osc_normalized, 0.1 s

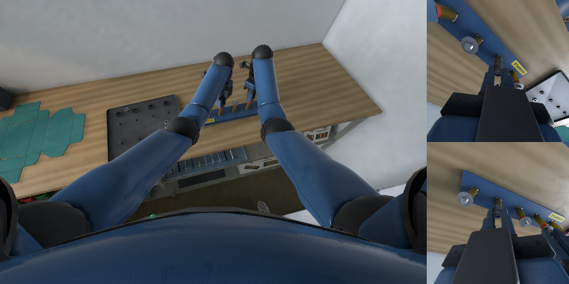R 686 -194 111, -1 0 -100, -74 67 0, 18. L 651 -47 109, 0 0 -100, -74 67 0, 18. Base. Camera 95 -1 756, 47 -1 -88, -2 -100 0

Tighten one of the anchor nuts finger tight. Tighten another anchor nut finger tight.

[0.000, 0.000, 0.000, -0.004, -0.001, -0.295, 1.00, -0.005, 0.002, -0.001, -0.005, 0.003, -0.294, 1.00, 0.000, 0.000, 0.000]
